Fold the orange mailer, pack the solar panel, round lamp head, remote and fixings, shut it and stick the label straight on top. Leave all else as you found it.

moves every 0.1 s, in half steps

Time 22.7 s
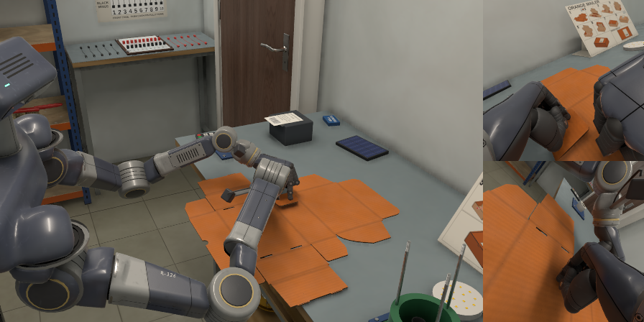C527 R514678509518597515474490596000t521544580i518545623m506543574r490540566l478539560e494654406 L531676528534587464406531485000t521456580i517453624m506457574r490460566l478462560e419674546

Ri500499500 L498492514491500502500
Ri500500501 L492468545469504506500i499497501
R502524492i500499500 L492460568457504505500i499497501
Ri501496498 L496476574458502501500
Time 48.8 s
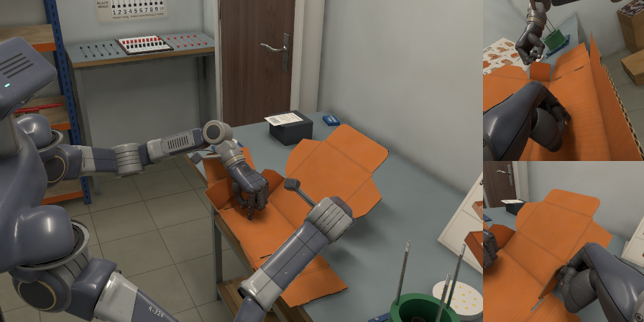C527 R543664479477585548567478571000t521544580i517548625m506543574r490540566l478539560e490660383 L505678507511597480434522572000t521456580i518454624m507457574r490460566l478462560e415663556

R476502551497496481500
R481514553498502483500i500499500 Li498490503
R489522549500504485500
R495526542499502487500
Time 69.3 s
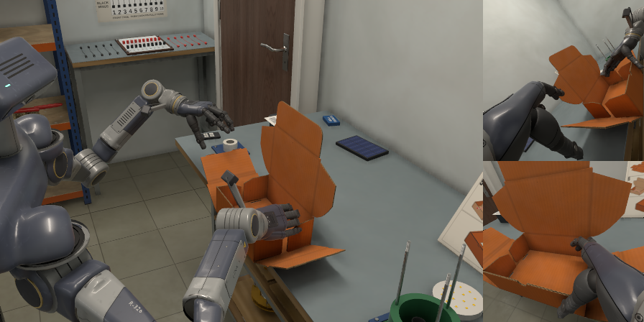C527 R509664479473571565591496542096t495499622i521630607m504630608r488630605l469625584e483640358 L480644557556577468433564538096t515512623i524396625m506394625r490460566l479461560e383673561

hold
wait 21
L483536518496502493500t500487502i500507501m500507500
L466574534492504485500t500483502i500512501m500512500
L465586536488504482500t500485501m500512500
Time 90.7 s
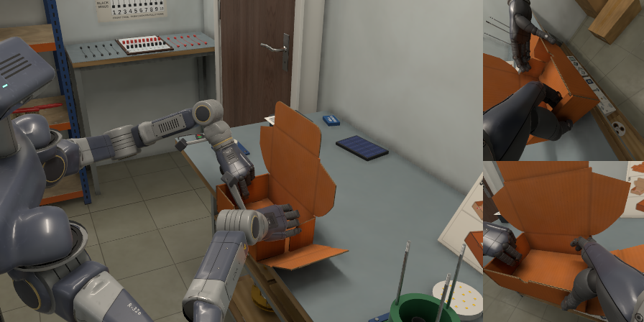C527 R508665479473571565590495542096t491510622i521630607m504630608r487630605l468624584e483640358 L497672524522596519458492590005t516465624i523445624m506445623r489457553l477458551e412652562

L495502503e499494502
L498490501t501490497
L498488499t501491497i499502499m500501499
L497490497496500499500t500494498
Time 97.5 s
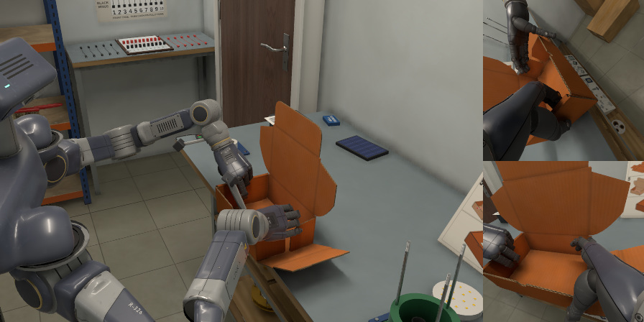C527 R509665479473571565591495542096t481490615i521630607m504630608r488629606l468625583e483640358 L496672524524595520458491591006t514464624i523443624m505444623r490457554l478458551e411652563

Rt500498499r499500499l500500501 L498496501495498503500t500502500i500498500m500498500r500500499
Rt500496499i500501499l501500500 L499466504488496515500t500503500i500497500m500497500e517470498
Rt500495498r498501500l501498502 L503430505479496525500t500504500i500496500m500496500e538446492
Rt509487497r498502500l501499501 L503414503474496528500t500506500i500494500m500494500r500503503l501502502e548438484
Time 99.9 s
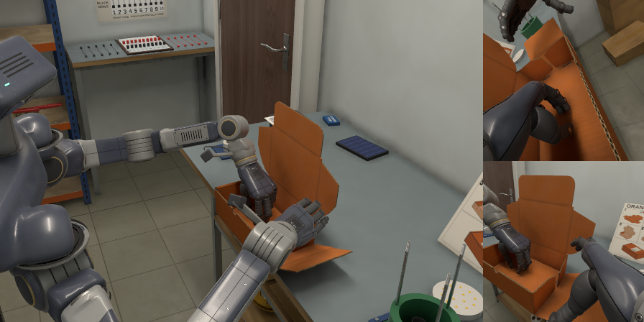C527 R522655458487578562570463561096t515464606i521630607m504630608r487631604l469625583e473650348 L507678505500600501441499581022t514472624i523435625m506434625r490460566l478461559e426650553

R546486430502468447500l500500501 Lt502502501i501496501
R546486430502468447500e489552511
R546486430500468446500l500500499e502534517
R546486430500468448500e511522522
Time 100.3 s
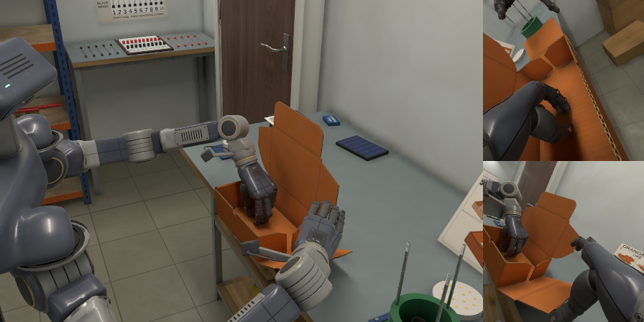C527 R533651442504578562533440573096t515464606i522630607m504630608r487631604l470623585e469662350 L507678506499600501441499581022t515472624i524435625m506434625r490460566l478461559e426650553

R543488435501470452500e515508521 Li500495500
R525492461502482471500 Lt501503500
R507498489 L496516501i500495501
hold
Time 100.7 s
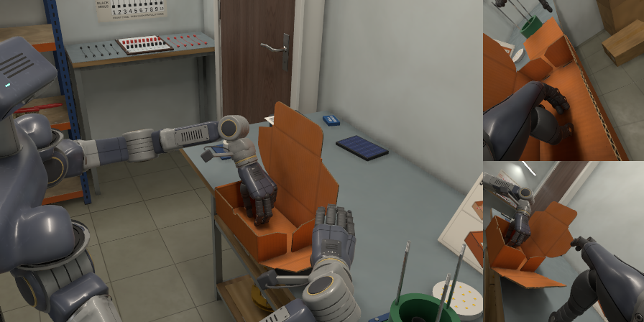C527 R538650434511576564513435575096t515464606i521630607m504630608r487631604l470623586e471664353 L507678505500600501441499581024t515472624i524433625m506434625r490460566l478461559e426650553

R499500504498500499500 Lt501503501
Lt501498500i500498500m500501500
Ri500499500 Lt501493499i500501500m500503499r500499498l501500498
Rt500502502i500496503m500499501r500498501 Lt501491498i500503500m500504499r500500497
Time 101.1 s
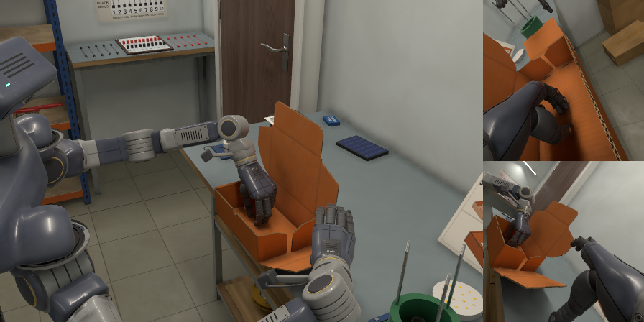C527 R538650435511576564513436575096t515464606i521630607m504630608r487631604l470623586e471663353 L507678505500600501441499581022t515471624i523433625m506436624r490460565l479461558e426650553

Rt501508508i501491509m501494506r500481508l500495505 Ll501500497
Rt501515513i502481514m502485512r500434503l503461519 Lr500500497
Rt498519513i502481513m502483513r502419477l507427504 Li500503500r500500497l500500498
Rt500516509i501489507m502485510r503437453l508427469 Ll500500498
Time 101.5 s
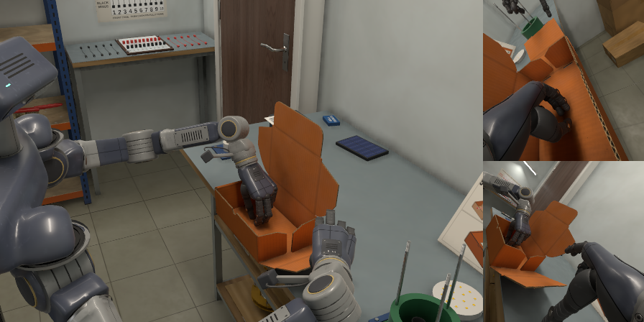C527 R539650434511576564513436575096t515481620i524611622m506615621r488554596l475563601e471663353 L507678505500600500441500581012t516463622i523436625m506438624r491460561l479460556e426651553

Rt500510504i500493504m501489506l505458457 Lr499500497l500500498
Ll500499498
Rl501499492 Lr500499497l500499498
Rl501500498 Ll500499498
Rr500500499l501500498 Lt499509502i501498501m500496501r500498506l500501506
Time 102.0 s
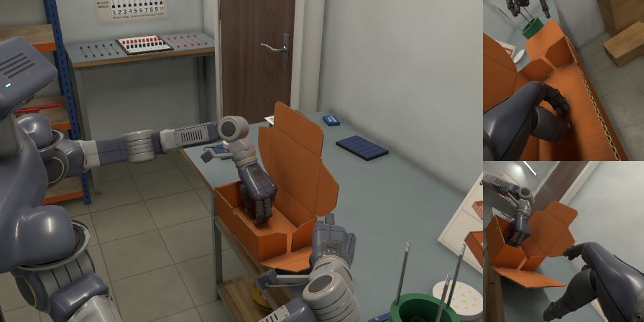C527 R539650434511576564513436575096t515488623i523606624m507606626r490540567l479538563e471663353 L507678505500600500441500581012t516463622i523436625m506438624r490459558l478459553e426651553

Li501497501r500501508
Rl500500498
Lt500506501i501497501r500501503
Lt500506501
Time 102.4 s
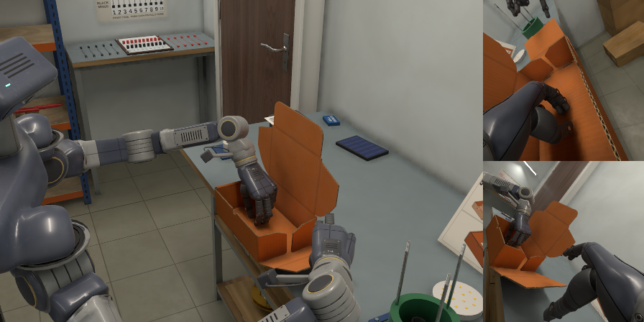C527 R539650435511576564513436575096t515488623i523606624m507606626r490540566l479538561e471663353 L507678505500600500441500581020t515469623i523435625m506434625r490460566l478461559e426651554

Rl500501499 Lt500507502m500499501
Li501497502
Lt499507502
Li501496501
Lt499507501m500499500
hold
Li501496501
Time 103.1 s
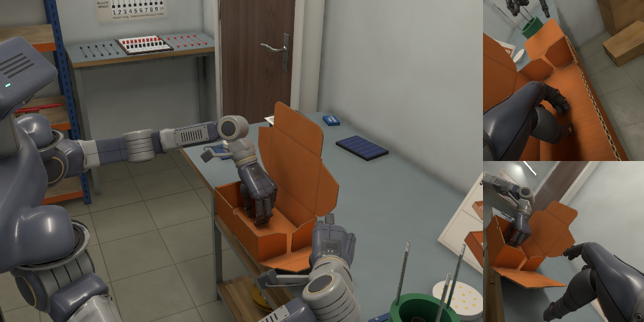C527 R539650435511576564513436575096t515488623i523606624m507606626r490540566l478539560e471663353 L507678505500600501441499581023t515472624i524434625m506434625r490460566l478461559e426650553

Lt499508501i501496501
hold
hold
Li501495501
hold
hold
Lt500507501
hold
hold
Li501495501
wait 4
Li501495501
Lt499505501
hold
Rt500509502i500492502m500496500
R499498504t500517501i500484501m500488499
R500496506m500489500 Lt499505501i501495501
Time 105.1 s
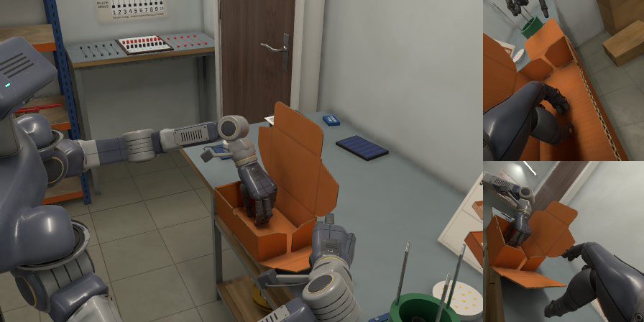C527 R539650435511576564513436575088t516496625i523597626m506601625r490540566l478539560e472663353 L507678505500600501441499581025t515474624i524434625m506433625r490460566l478461559e426650553

R500494506t499510500i500490500m500488500
R498494506t499512500i501488500m500488500 Lt499504502
R498496506t500513500i500488500m500488500
R501502502t500505500i500490500m500488500 Lt499504501m501501501
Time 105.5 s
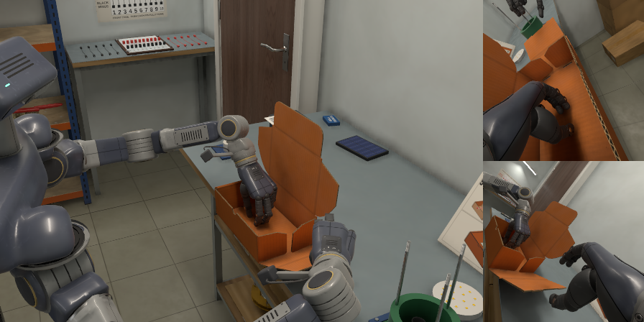C527 R539649436511576564513436575055t515513625i524581626m506585625r490540566l478539560e472663354 L507677505500600501441499581025t515473625i524432626m506433625r490460566l478461559e426650553

R508538479509496498500t500503500m500495500 Li500497501m500501500
R512576456515492498500t500502500m500495500 Lt500505500
R511584453504490499500t500503500i500498500m500499500e485534508 Li500498501
R507572469489490501500t501512498i500493499m500494499r500500498l501500498e500502500 Li500498501
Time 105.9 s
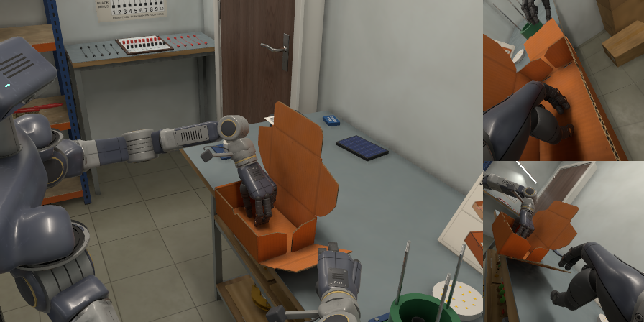C527 R541662428508573568509431572046t515516625i523576626m506578625r490540566l478539560e469670356 L507677505500600501441499581026t514474625i524433626m506434625r490460566l478461559e426650553

R499554496485492502500t500502500i500499500m500498500r501500500l501500500e506494502 Lt501503500
R490540520485494500500t500498500i500502500r500500501 Li500498501
R484522537492496500500l500500501 Lt501502500
R479506546502496501500m500501500
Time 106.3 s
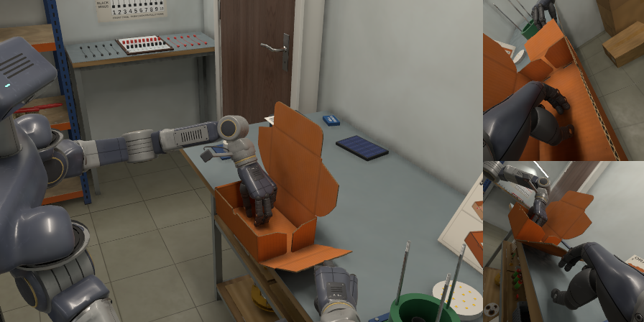C527 R539672431504578562506438578043t515518624i523575625m506576625r490540566l479539560e470671357 L507677505500600500441500581027t515475625i524433626m506434625r490460566l478461559e426650553

R480488549516492500500 Lt501501500i500498500
R480472550529486500500 Lt501500500
R481466553539484500500e510526538 Li500499500
R481460555543480501500e515522544 Lt501499501
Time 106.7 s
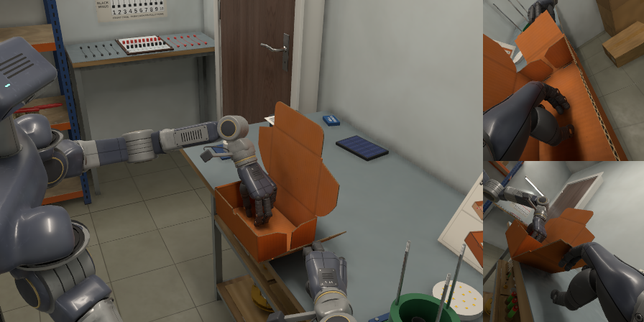C527 R535666442498564577499423564044t515517624i523576625m506576625r490540566l479539560e471676363 L507678505500600500441500581027t515475624i524432626m506434625r490460566l478461559e426651553

R481456555525474501500e534494543
R481458555504470499500e550464537
R481462555494470498500 Lt501499500i500501500
R480472557492470498500
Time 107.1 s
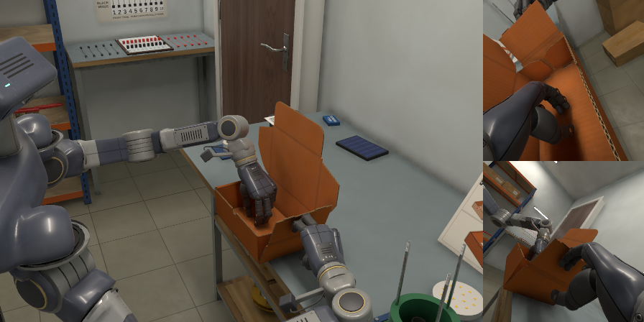C527 R530657454481557580486418555044t515517624i523576625m506576625r490540566l479539560e480671372 L507677505500600501441499581026t515474625i524432626m506434625r490460566l478461559e426650553

R478478556496474499500 Li499502500
R480484550498478499500 Lt501498500
R487492532500488500500 Li499503500
R495498511i500502500
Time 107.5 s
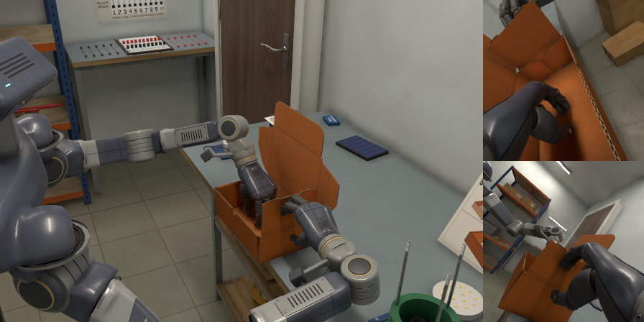C527 R526654464469559575477419554044t515517624i523575625m506576625r490540566l479539560e487666380 L507677505500600501441499581026t515474625i524432626m506434625r490460566l478461559e426650553

Lt502498499
Ri501502500 Lt502497499i500503499
R497500503 Li500504499
R491502518496496499500
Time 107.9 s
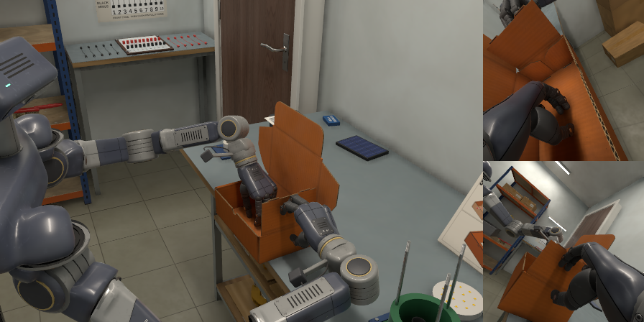C527 R526654464469558575477419554044t515517624i524576625m506576625r490540566l479539560e486666380 L507678505500600500441500581025t516473624i524433625m506434625r490460566l478461559e426650553

R485504533491492495500e511484513
R482508536484492491500e516474511 Li499504500m500499500
R482510535474496489500
R484512529463498484500
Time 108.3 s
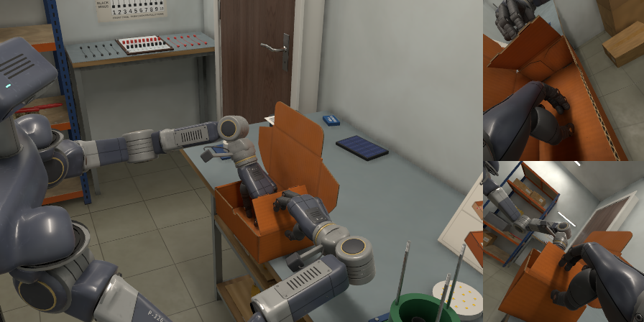C527 R523656471469569565471427562044t515517624i524577625m506576625r490540566l479539560e489661382 L507678505500600500441500581024t516472624i524433626m506434625r490460566l478461559e426651553

R487516525458498480500 Lt500498500
R488520520456500478500
R491522516458500478500i499500500e515448506
R495526511464500482500i499499500e512452508 Lt499499500
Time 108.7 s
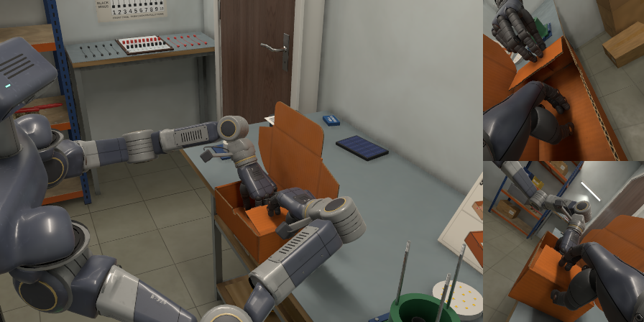C527 R521660474481590539461456581045t515517624i524577625m506577625r490540566l479539560e493650384 L507677505500600500441500581023t516472624i524433626m506433625r490460566l478461559e426651553

R496530505471500486500
R497520503484500491500i500499500 Lt499500500i500504499
Rm500500501
hold
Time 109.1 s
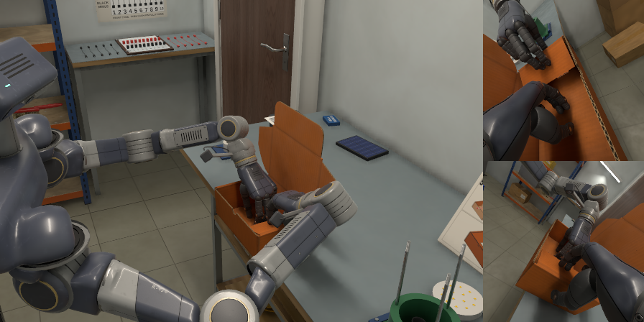C527 R521665474487595527458470586045t515517624i523576625m506577625r490540566l479539560e494646385 L507678505500600500441500581023t516471624i524433626m506433625r490460566l478461559e426651553

Rm500499501 Lt498501500
Rt500504500i500496500m500499500
R497504503499500489500t500505500i500495500m500499500
R494506507498498479500i500499500m500500499 Lt498502500m500501500
R495510503495500472500t500504500i500502500
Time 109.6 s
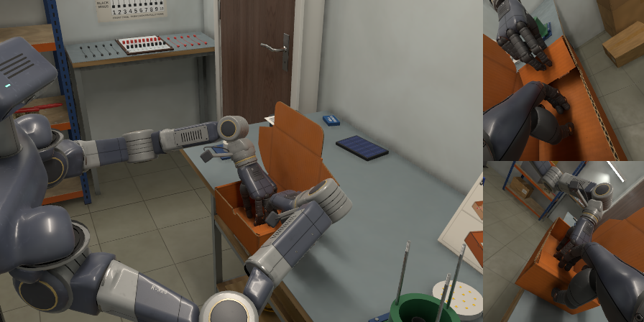C527 R521665475495596526455475586040t515520624i524574625m506577625r490540566l479539560e494646383 L507678505500600500441500581023t516472624i524434625m506433625r490460566l478461559e426651553

R496514501492504469500t500506499i500497500m500496499r500500499
R496516499489504464500i500494500r500500498l500500498 Lt497502501
R494516498488504461500i500493499e495478474 L496516507
R494516498490502462500t501504499m500497500r500500498l500500498
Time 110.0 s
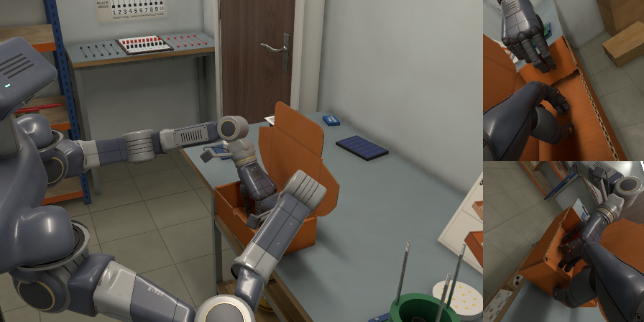C527 R521668474521596518454494588033t515524624i524571625m506573624r490540565l478539558e493642378 L507678505500600500441500581022t516471624i524435625m506434625r490460566l478461559e426650553

R497516497490500462500t501504500i500496500 Lt497503501
R499514498491498464500i500498500 Lt497504501i499501500
R499512498491498471500t500503500i500497500m500499500l501500499 Lt497505501
R499508498494500484500t500504500i499496500m500497500r500501499 Li500499500m500500501
